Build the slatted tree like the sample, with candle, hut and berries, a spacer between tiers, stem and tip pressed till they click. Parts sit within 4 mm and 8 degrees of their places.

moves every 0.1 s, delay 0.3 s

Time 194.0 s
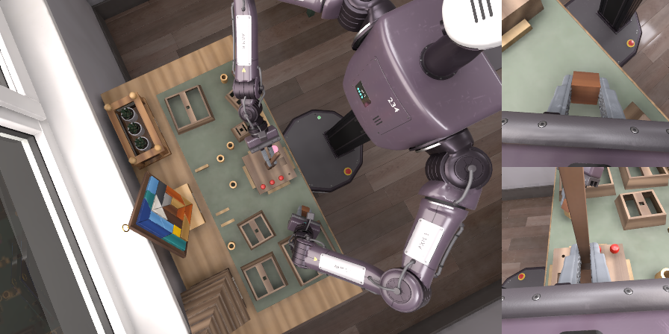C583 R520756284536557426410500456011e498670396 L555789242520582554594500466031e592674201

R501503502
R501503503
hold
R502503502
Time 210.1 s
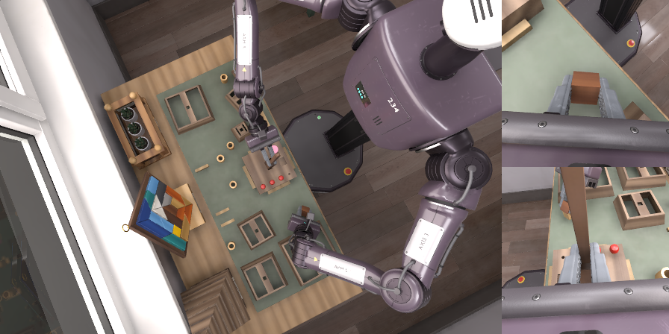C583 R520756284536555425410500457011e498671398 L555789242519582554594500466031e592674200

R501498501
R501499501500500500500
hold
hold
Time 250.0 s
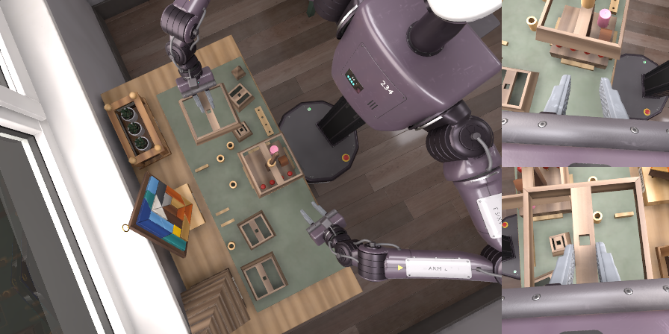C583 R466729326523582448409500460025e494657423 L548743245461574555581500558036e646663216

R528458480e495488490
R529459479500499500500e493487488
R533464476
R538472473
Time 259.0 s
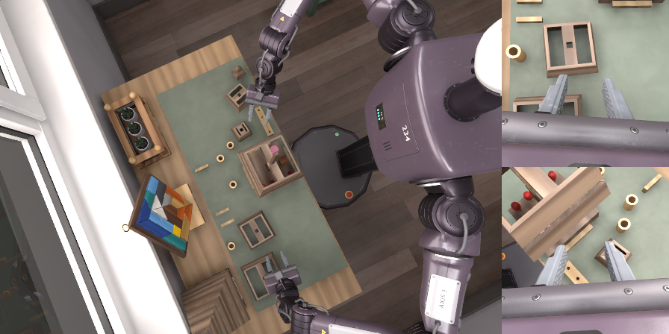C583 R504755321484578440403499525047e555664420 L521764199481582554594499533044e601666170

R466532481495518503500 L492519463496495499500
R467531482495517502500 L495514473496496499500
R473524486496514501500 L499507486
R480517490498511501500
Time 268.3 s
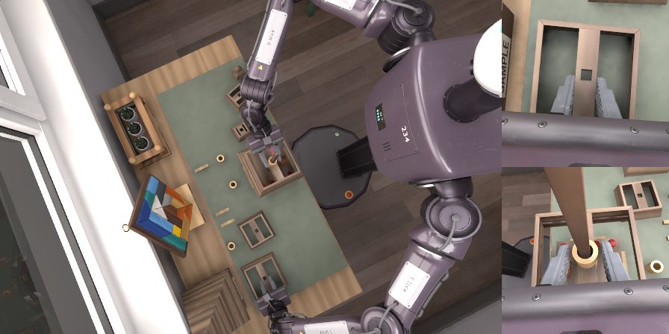C583 R520747284531571437410500456040e528664391 L515790173478587545590500544025e583680178

R490488526 L502462513
R490487528 L503458524
R488487528 L503458530
R486488527500501500508 L503460533
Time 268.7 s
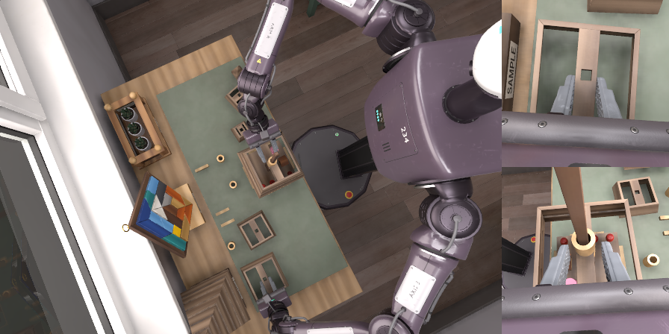C583 R517744289531571437410500456040e530662394 L515782175478587544590500545025e586676176

R480493526500503500500e506491507 L503461534
R472499523500506500500 L503461534
R463509516500511500500 L502461535
R457519511500515500500 L502461535
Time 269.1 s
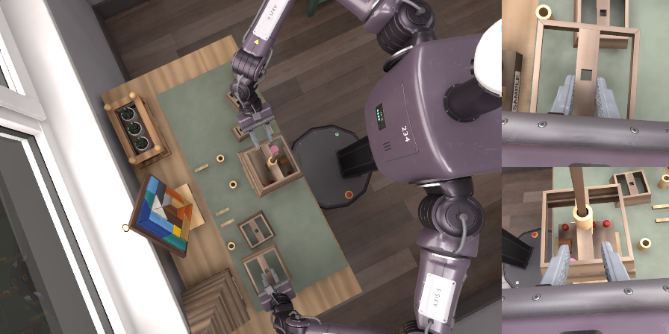C583 R511739301530571436410500457040e534659401 L516764188477587544590501545025e597667171

R454523507500517500500 L502461534
R456525503500518500500 L503461534
R461528498500518501500 L503461535e501491500
R466531494500518501500 L503461535
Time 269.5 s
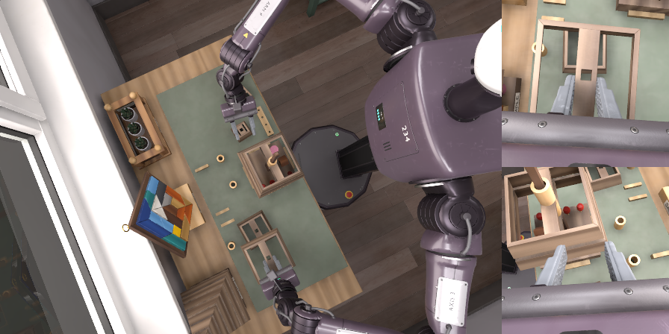C583 R493744307519571432404500474048e535660402 L517747203478587544589501545025e604663170

R472534488500518501500 L503461534
R478537482500518501500 L503461534
R484539477500518500500 L503461534
R489539476500517500500 L503461535
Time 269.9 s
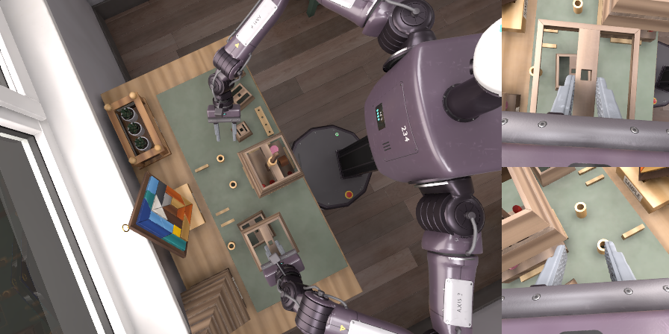C583 R476758306500571429400500500048e532669397 L517730217477587544589501545025e606660169

R493532479500514501500 L503461535
R495523484500511501500 L503461535
R498512492 L503462536
R501503498 L503465538e476483507
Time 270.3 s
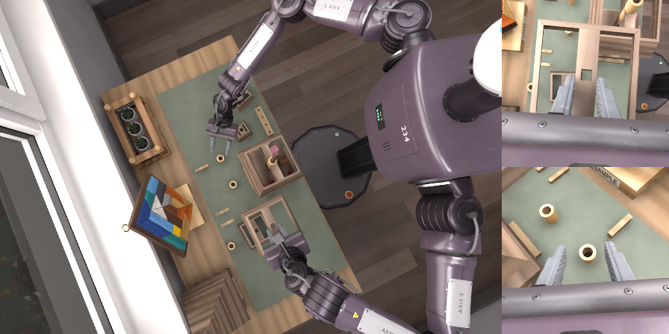C583 R469775296483571432403501525048e529681388 L518714232478587544589501545025e602657170

R500498500499501501500 L503470542
L504476546
R502499501500500500500 L504485549
L503492550
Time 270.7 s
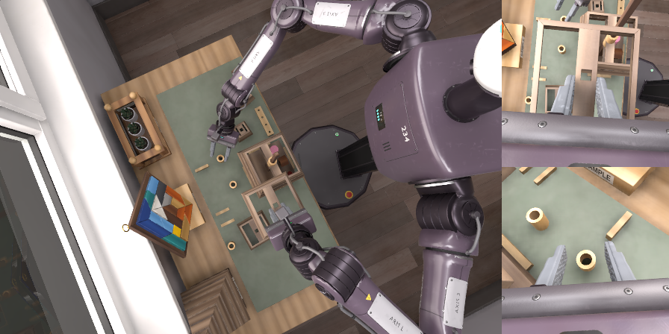C583 R468779293477571433405500532048e529686384 L519698248478587544589500545025e594652172

L503496550
L504500548e466490522
L504505537e475494517
R501499500 L503509523e484500510
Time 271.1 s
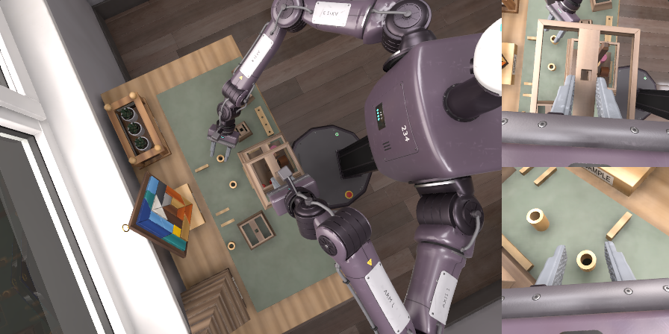C583 R468779293477571433405500532048e529686384 L520693267478587544590500544025e579646178

L502507509
hold
L502499499
hold
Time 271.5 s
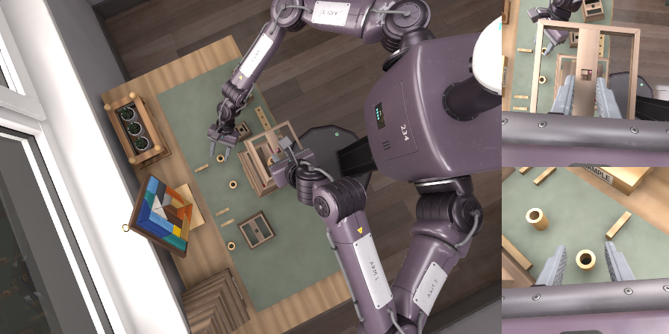C583 R468779293477571433405500532048e529686384 L520695284478587544590500544025e568643186

hold
L501499500
L501499499
hold
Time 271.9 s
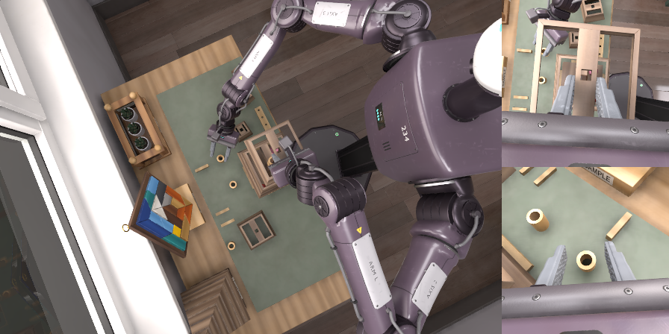C583 R468779293477571433405500532048e529686384 L520695284478587544590500544025e567643186

L501499499
hold
hold
hold
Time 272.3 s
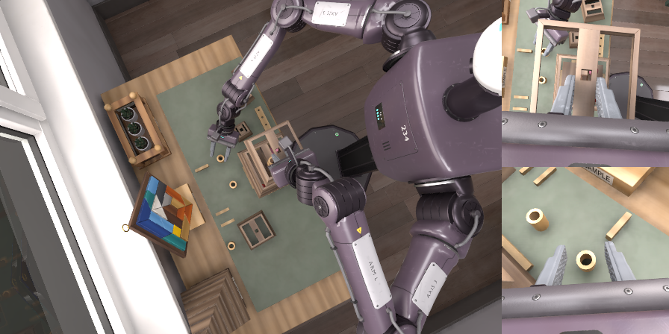C583 R468779293477571433405500532048e529686384 L520695283478587544590500544025e568643186

R501506499 L502511500
R501514499 L502521500
R502520499 L501521500
R501521500 L500517500
R502519500 L501520500
R501515501500500500460 L502527500
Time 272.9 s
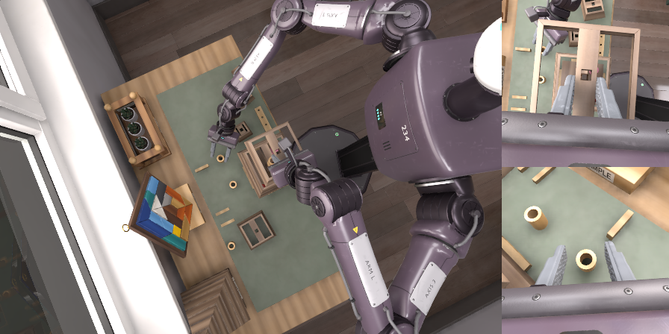C583 R468781293477571433405500532048e529688382 L521699283478587544590500544025e567646186

R501508500500500500460 L502534501e497516500
R501502500500500500460 L501541500e497518500
L501544500e497518501
R501499501500500500462 L501544500
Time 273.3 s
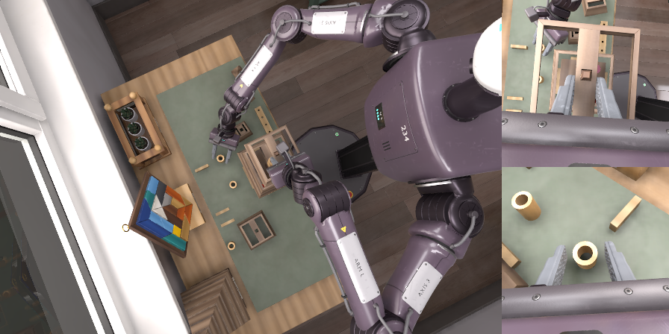C583 R468791292477571433405500532048e530693378 L520710283478587544590500544025e566651185

L501540500
L501535500
L502527501
L502517501500500500511
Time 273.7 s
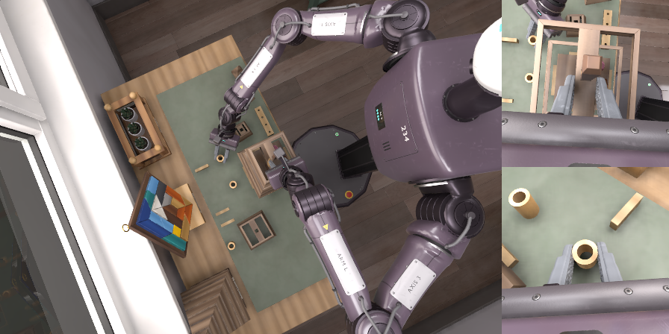C583 R468792292477571433405500532028e530694377 L520729283478587544590500544025e565659185

L501507500
L501502500
hold
L501499500
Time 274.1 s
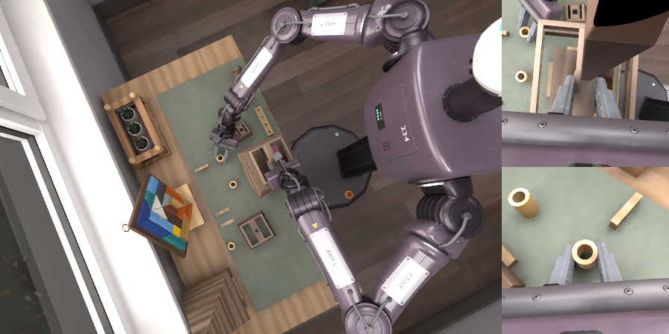C583 R468792293477571433405500532028e530694377 L520742283478587544590500544025e565665186

hold
hold
hold
R501486500 L506494491
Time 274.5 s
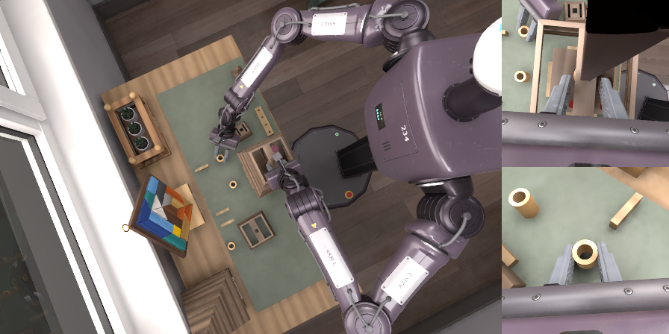C583 R468792293477571433405500532028e530694377 L520743283478587544590500544036e565666186

R501472500 L510488482
R502462500500499500500 L512485476
R506458499500497500500 L512487471500500500506
R511455498500493500500 L504494465e530494483
R516454496500488500500 L495503459500499500500e529497486
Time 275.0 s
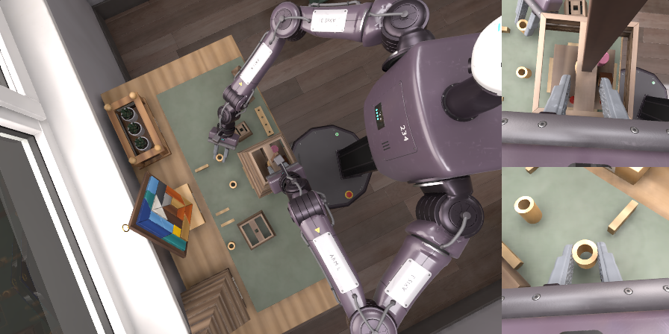C583 R468786293477571433405500532028e530690381 L522740279478587544590500544036e569664183

R519453496500485500500 L488510456e525499489
R521453496500484499500 L485516456500499500500
R522453496500484499500 L485521457500498500500
R523453496500484500500 L486525459500498500500
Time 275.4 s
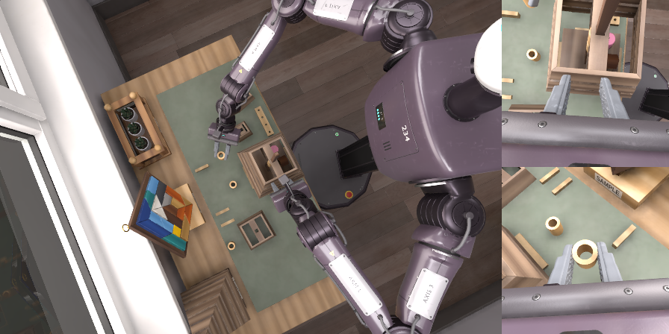C583 R472767292484571431403500523028e529679388 L524737264477587544589500545036e583662175

R523453496500484500500e498473501 L487529463
R523453496500483500500e496471498 L487534466500498501500
R522453497500483499500 L488537468
R522453497500484499500 L489538470500498500500
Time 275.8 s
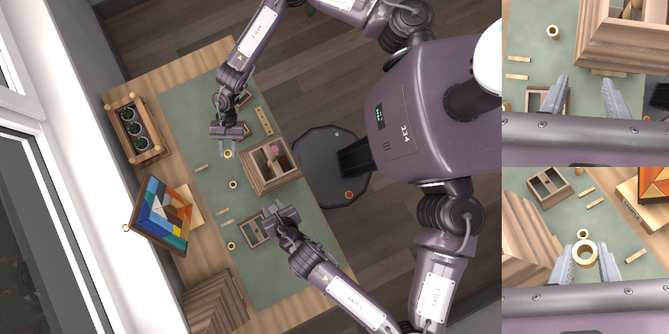C583 R480749290498571429400500502028e529667392 L518745247477587544588500547042e591664172

R523453497500484500500 L489537471
R522453497500483500500 L490536472499498500500
R522452497500483500500 L492530477
R522452497500484499500 L495521484500499501500e489506505
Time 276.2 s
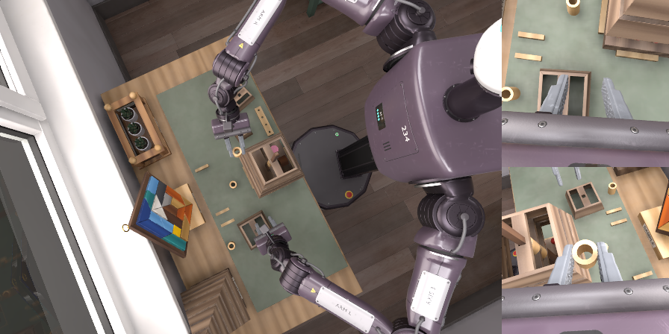C583 R491726288518571432403500475028e529655392 L511763230476586544587500549042e590668173

R523453498500484499500 L498510491
R524454498499484500500 L500502498
R530463497499483500500
R536475496500483500500
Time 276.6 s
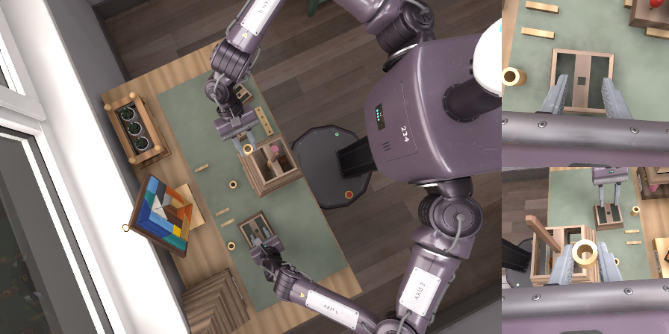C583 R500705287534571438412500452028e529644389 L507776220475586544586500550042e586672175

R535495496500486500500
R529512496500490500500
R517520499500495499500
R506520501
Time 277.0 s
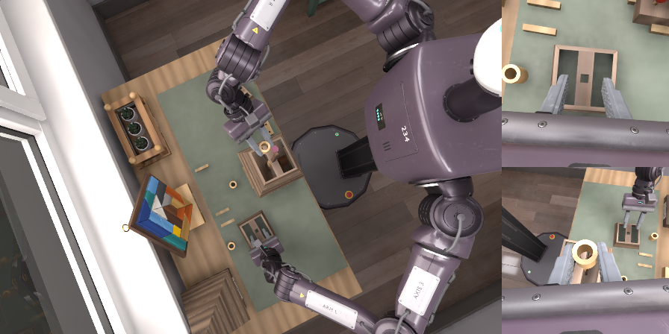C583 R513689285548571448427500431028e530634385 L507777219474586543586500551042e585672175

R502512502
R502504501
R502500501
hold
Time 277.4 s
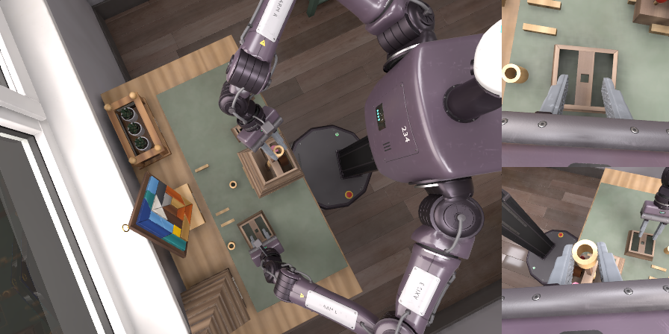C583 R521696284553571453434500425028e528637383 L507777219474586543586500551042e585672175

hold
R500499501500499500500
hold
L500499502
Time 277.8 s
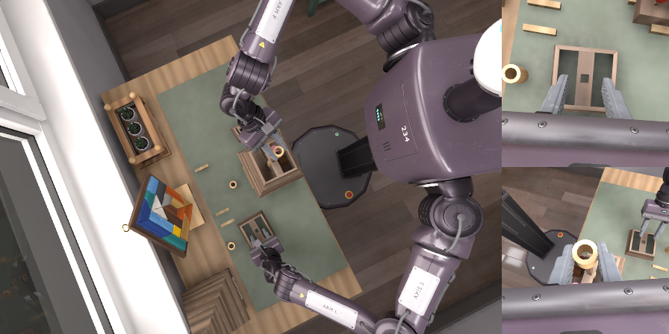C583 R521698284553571453434500425028e528637384 L507777219474586543586500551042e585672175

hold
hold
hold
R502501502 L502507501
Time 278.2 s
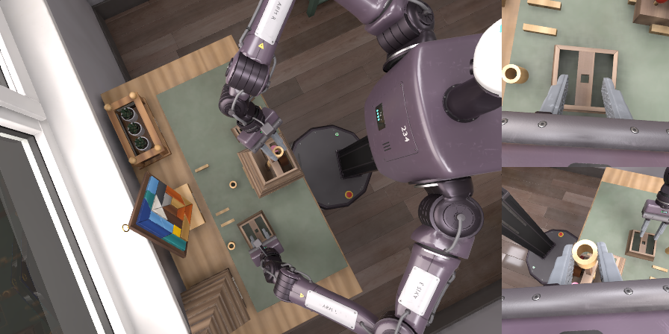C583 R520697284554571454434500424028e528637383 L507777219474586543586500551042e585672175

R502503502 L502515500
R501507502 L502520500
R501511502 L501520500
R501517501 L501518501
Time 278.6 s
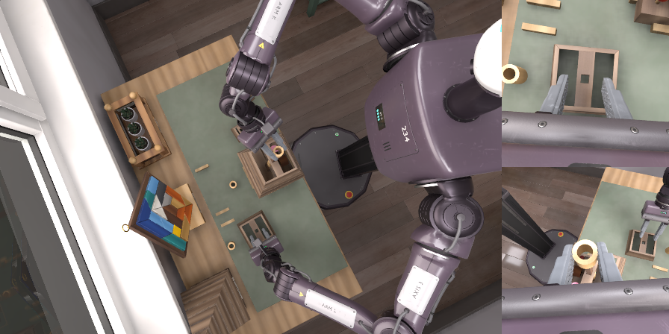C583 R521698284553571454434500425028e528637383 L507780219474586543586500551042e585673175

R501524501 L500514502499500500460
R501532501 L501508501499500500460
R501539502 L501502500500500500460
R501542501
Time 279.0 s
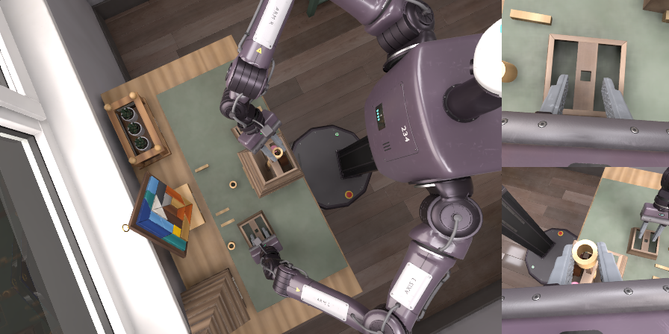C583 R521704284554571454434500424028e527639383 L507788219475586543586500551042e582677177

R501542501
R501538501 L501499501500500500473
R501533502
R501524502
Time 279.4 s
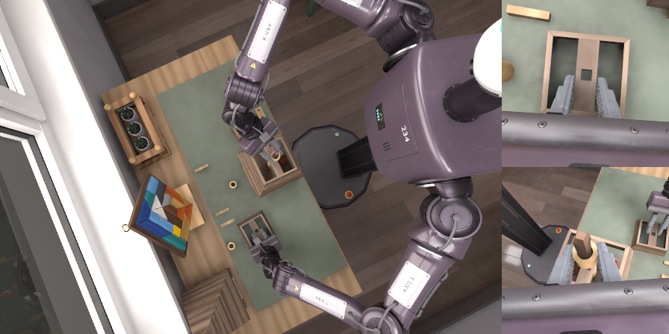C583 R521719284554571454435501424028e525646381 L507790219475587543586500551027e581678178

R502516501499501500512
R501507501
R501502502500500501500
hold
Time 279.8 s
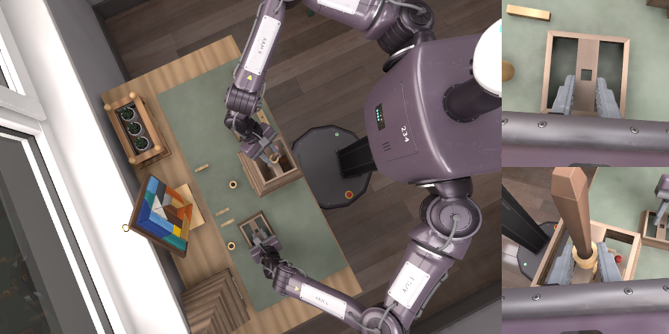C583 R521735284554571454434500425028e523653378 L507790219475587543586500551025e581678178

hold
R501499501
hold
hold
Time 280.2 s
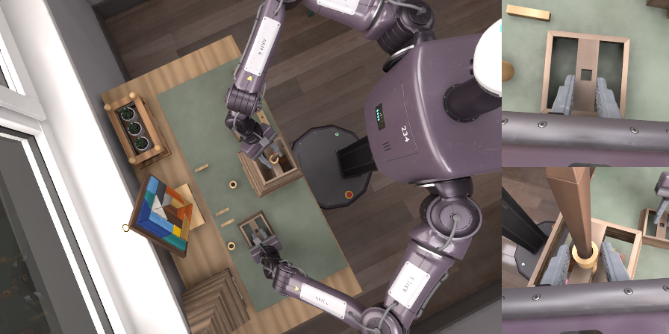C583 R521736284553571453434500425040e523654378 L507790219475587543586500551025e581678178

R494494508 L501486501
R486488515 L501472501
R482485519500501500500 L501462503
R481487522500502500494 L502457505
R483495525501507500500 L502454510e508481494
R486505527501513500500 L504454516500501500500
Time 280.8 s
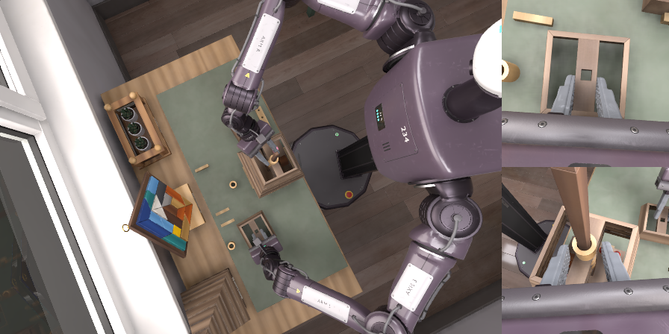C583 R517734287553571453434500425040e523652380 L507784219475587543586500551025e583675176

R490513527502516500500 L505453519
R493516526502517500500 L505453520500501500500
R493516524502517500500 L505453521
R493516524502517500500 L505453521500501500500
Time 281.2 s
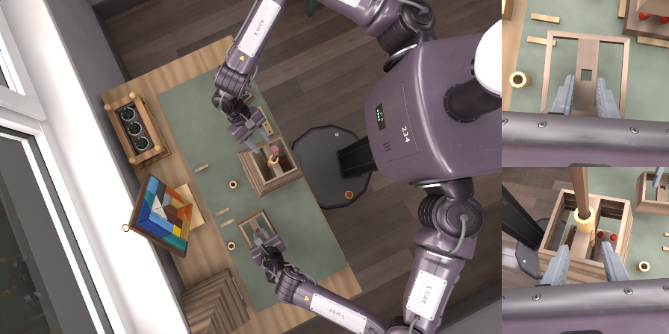C583 R509732297547571448426500433039e526650387 L508765223475587543586500550025e589667173

R493516524502518500500 L505453520500501500500
R493517525502518500500 L505452520
R493516525502517501500 L505452520500501500500
R493516525502517501500 L504453521e492486503
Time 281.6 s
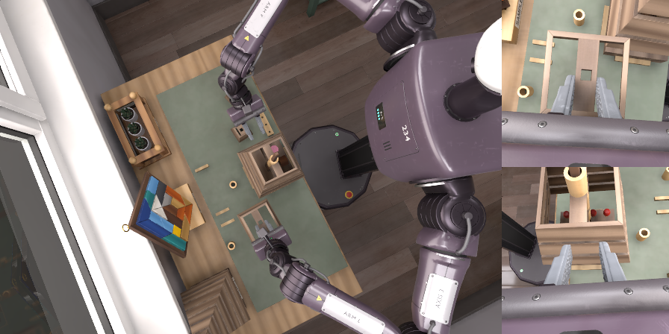C583 R505739308533573440411502454034e534655400 L510744231475587543587500549025e593662172

R493517525502517500500 L505454521501502500500e491484504
R493517525502517500500 L505453520e490484505
R493516525502518500500e516503513 L505452520500501500500
R493516526502518500500 L506454520
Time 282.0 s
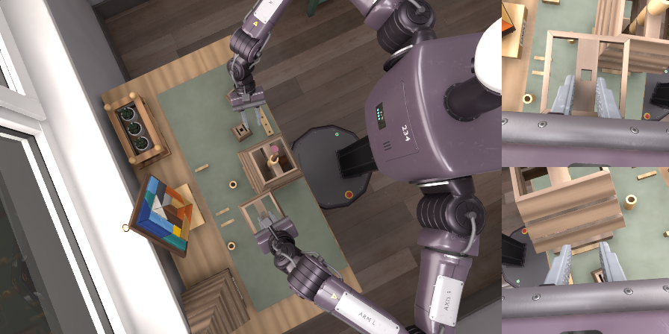C583 R502746317518575436403503476034e542660410 L511726239475587543587501549025e593657172

R493516526502517500500 L506455522500501500500
R494517526502517500500 L506458526
R493516526502517500500 L508465533500501500500
R493516526503517500500 L510475541
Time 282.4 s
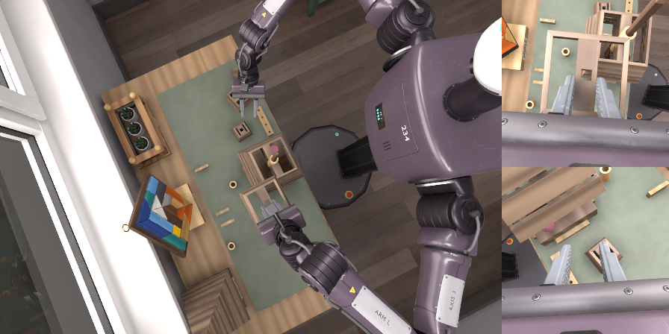C583 R498754330499577436400504507034e551662417 L513703249476587544588501547025e589650173

R493516526503518500500 L510486546501501500500
R494516526502518500500 L510495547501502500500e473487519
R494516526502517501500 L510506541
R494516526502517501500 L509515531
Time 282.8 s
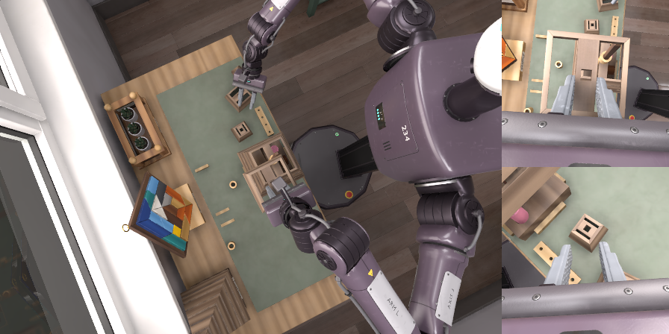C583 R494762341483579441405503532034e557664421 L516688264477587544589501546025e580643178

R494516525502517500500 L506520518
R494515524502516500500 L503519506
R495512520502514500500 L502512500
R497508515502510500500
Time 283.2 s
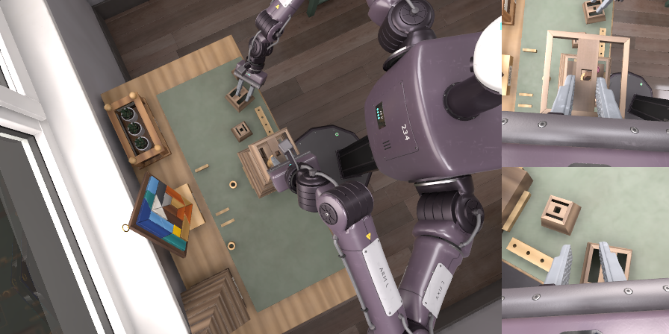C583 R491770353468580450417502556034e562666423 L520690282478587544589500545025e570640185

R499504507501505500500
R500500502 L501499499
hold
R501499499
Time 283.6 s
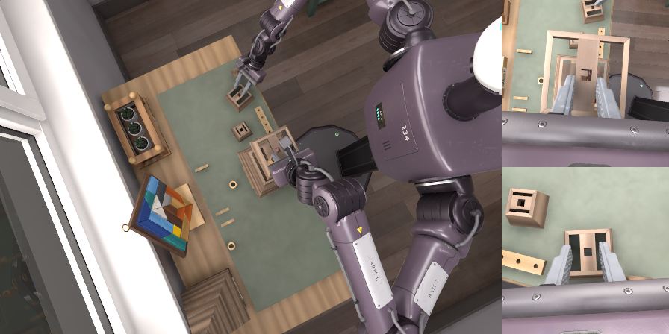C583 R489775362459582460431500572034e563667424 L520696284477587545589500545025e568643186

hold
hold
R502499498 L502499498
L502499497
hold
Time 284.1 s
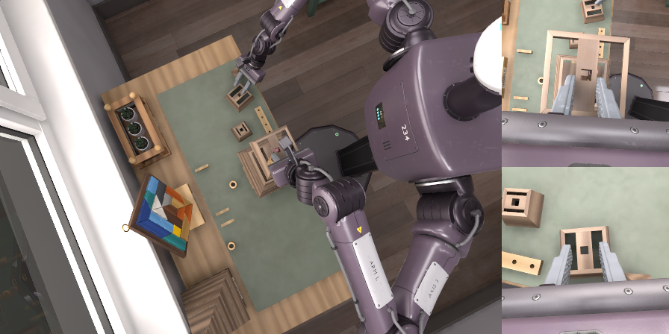C583 R488776363458582461432500573034e563668424 L520696284478587545590500545025e568643186

L502500499
hold
R501499499
L502503499
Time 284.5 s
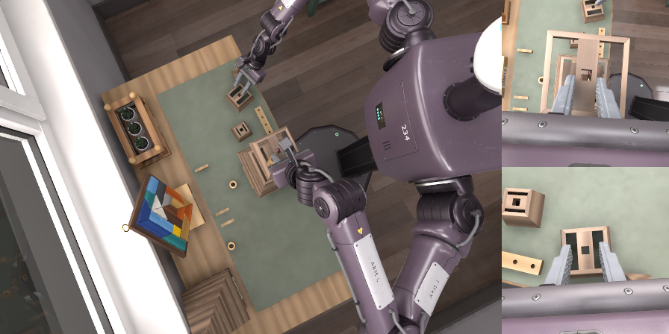C583 R488776363458582461432500573034e563668424 L520695283477587545590500545025e568643185

L502513499499500500500
L502520498499500499500
L501519499
L501518499
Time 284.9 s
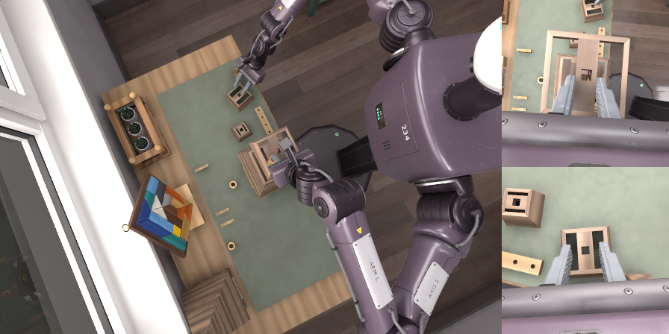C583 R488776363458582461432500573034e563668424 L521697283478587545590500545025e568643186

L501521499e499507498
L501528499
L502536499
L502541499
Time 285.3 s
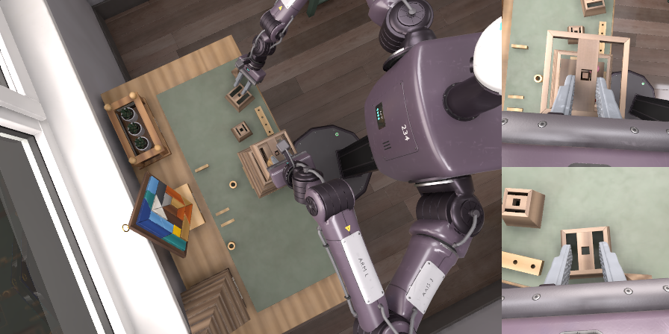C583 R488776363458582461432500573034e563668424 L520706283478587544590500545025e567647186

L502539499
L502533499
L502523499
L502514499500500500511
